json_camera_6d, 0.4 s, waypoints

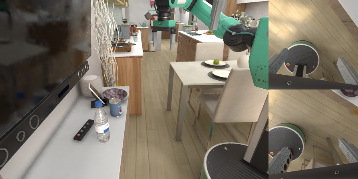R 149 -229 815, 4 90 44, -60 -33 73, 110. L 233 -138 345, -2 89 45, -57 -38 73, 110. Camera 1214, -3 -90 -44
{"right": {"position": [0.149, -0.229, 0.815], "rotation": [-0.801, 0.286, -0.525, -0.597, -0.331, 0.731], "gripper": 0.110}, "left": {"position": [0.233, -0.138, 0.345], "rotation": [-0.822, 0.241, -0.516, -0.569, -0.377, 0.730], "gripper": 0.110}}

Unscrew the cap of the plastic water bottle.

{"right": {"position": [0.107, -0.092, 0.898], "rotation": [-0.801, 0.285, -0.526, -0.597, -0.332, 0.730], "gripper": 0.110}, "left": {"position": [0.172, -0.088, 0.386], "rotation": [-0.878, -0.134, -0.460, -0.285, -0.627, 0.725], "gripper": 0.110}}
